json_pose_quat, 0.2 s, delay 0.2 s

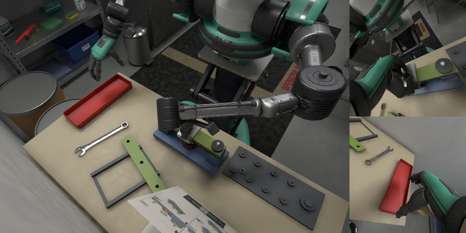R 404 -340 956, 0 1 -100, 98 -19 0, 96, tips 15 -12 123, 21 106 124, 4 106 125, -13 107 122, -28 104 102. L 443 74 956, 0 1 -100, 98 22 0, 16, tips 17 -25 107, 17 -69 108, 7 -43 74, -10 -40 66, -22 -39 60. Base. Camera 772 282 1542, -46 -38 -80, -60 80 -3
{"right": {"position": [0.404, -0.340, 0.956], "rotation": [0.006, -0.771, -0.637, -0.004], "gripper": 0.096, "thumb": [0.015, -0.012, 0.123], "index": [0.021, 0.106, 0.124], "middle": [0.004, 0.106, 0.125], "ring": [-0.013, 0.107, 0.122], "little": [-0.028, 0.104, 0.102]}, "left": {"position": [0.443, 0.074, 0.956], "rotation": [0.002, -0.625, -0.780, -0.002], "gripper": 0.016, "thumb": [0.017, -0.025, 0.107], "index": [0.017, -0.069, 0.108], "middle": [0.007, -0.043, 0.074], "ring": [-0.010, -0.040, 0.066], "little": [-0.022, -0.039, 0.060]}, "base": [0.000, 0.000, 0.000]}

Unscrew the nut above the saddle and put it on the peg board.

{"right": {"position": [0.404, -0.341, 0.956]}, "left": {"position": [0.444, 0.074, 0.956], "rotation": [0.003, -0.622, -0.783, -0.003], "gripper": 0.009, "thumb": [0.017, -0.030, 0.107], "index": [0.017, -0.064, 0.108], "little": [-0.021, -0.039, 0.059]}}
